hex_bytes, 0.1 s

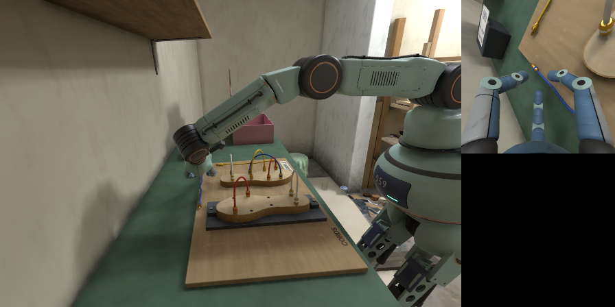R -123 338 733, -5 65 76, 5 76 -65, 37, tips 0 -27 146, 23 13 147, -23 14 147. Base. Camera 393, -2 36 93, 100 5 0

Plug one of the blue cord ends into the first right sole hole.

7FD7EA8857FC81F81DCFE800800800800800800800800800800800800
